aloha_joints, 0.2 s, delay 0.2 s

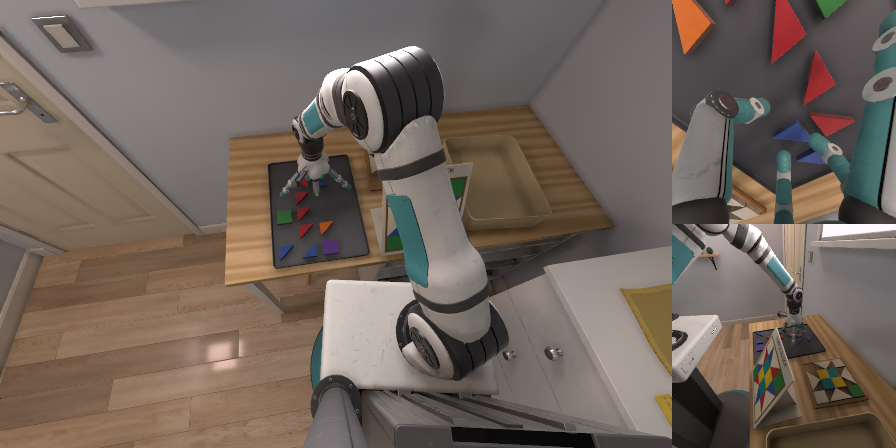R joints -30 42 97 -1 41 21, 547 280 61, 1 -1 -100, 99 17 1, 59, tips 0 -38 146, 113 -36 129, 22 30 147, -22 30 147, -110 -35 132. Torso joints 672. Base. Camera 6 191 818, 46 2 -89, 4 -100 0
[-0.524, 0.734, 1.695, -0.013, 0.708, 0.366, 0.37, 0.000, -0.038, 0.146, 0.113, -0.036, 0.129, 0.022, 0.030, 0.147, -0.022, 0.030, 0.147, -0.110, -0.035, 0.132, 0.672, 0.000, 0.000, 0.000]

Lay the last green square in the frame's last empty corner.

[-0.720, 0.719, 1.757, 0.005, 0.666, 0.531, 0.38, 0.000, -0.038, 0.146, 0.112, -0.036, 0.130, 0.022, 0.030, 0.147, -0.022, 0.031, 0.147, -0.113, -0.036, 0.128, 0.672, 0.000, 0.000, 0.000]
